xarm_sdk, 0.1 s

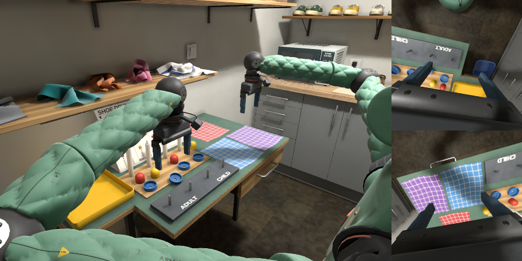R 680 -394 252, 0 0 -100, 0 100 0, 110. L 621 151 242, 0 0 -100, 0 100 0, 110. Base. Camera 115 603 645, 61 -67 -42, -74 -67 0
right.set_servo_cartesian([679.5, -393.5, 252.5, 179.9, 0.0, -179.9])
right.set_gripper_position(850)
left.set_servo_cartesian([621.1, 151.1, 242.0, 179.9, 0.0, -180.0])
left.set_gripper_position(850)
base.move(0.0, 0.0, 0.0)

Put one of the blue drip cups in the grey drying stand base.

right.set_servo_cartesian([681.8, -393.7, 250.8, 179.9, -0.1, -180.0])
left.set_servo_cartesian([623.2, 151.1, 240.5, 179.9, -0.1, -179.9])
base.move(-0.1, 0.0, 0.0)
